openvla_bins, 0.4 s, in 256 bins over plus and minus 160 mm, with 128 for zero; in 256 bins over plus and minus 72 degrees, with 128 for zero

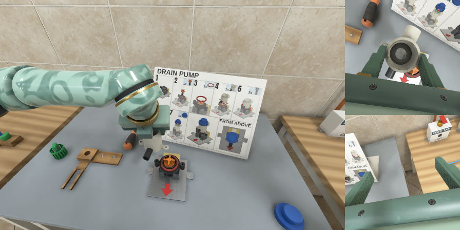R 461 -36 202, 18 3 98, 98 11 -18, 110. L -62 47 430, 0 41 91, 100 0 1, 57. Base. Head 8 39. Camera 488, 0 -78 -63

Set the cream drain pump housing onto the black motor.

128 128 128 128 128 128 255 166 150 111 128 120 122 108 128 128 128 128 128
